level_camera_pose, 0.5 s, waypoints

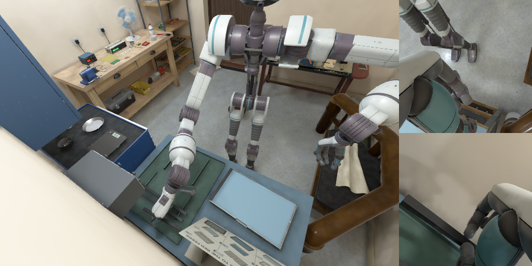R -293 920 274, -36 92 -14, -49 -31 -82, 2, tips 24 42 133, 27 72 136, 9 56 79. L 535 783 454, 7 89 -46, 26 -46 -85, 25, tips 21 -35 153, 30 -81 155, 6 -81 155. Base. Camera 992, -8 74 67, 99 10 0
R427730319464592486451469418002t500500500i500500500m500500500 L634696363507589454526454415025t500500500i500500500m500500500 B500500500

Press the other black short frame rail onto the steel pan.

R458712327479580444479440423000t502510496i502490495 L634696364507589454526454415024
